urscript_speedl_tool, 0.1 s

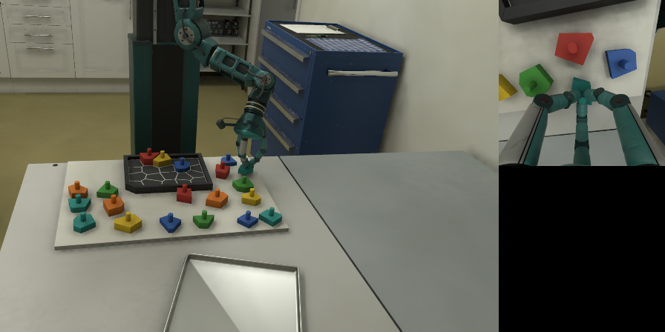R 57 633 1250, 0 100 0, 40 0 92, 7, tips 0 -11 151, 11 6 152, -10 6 152. Base. Camera 691, 5 46 89, 99 -10 0

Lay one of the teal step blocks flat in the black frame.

speedl(in_tool([0.047, -0.049, -0.134, 0.00, 0.00, 0.26]), a=5)
rq_move(255)
set_thumb([0.000, 0.000, 0.000])
set_index([0.000, 0.000, 0.000])
set_middle([0.000, 0.000, 0.000])
set_base([0.000, 0.000, 0.00])
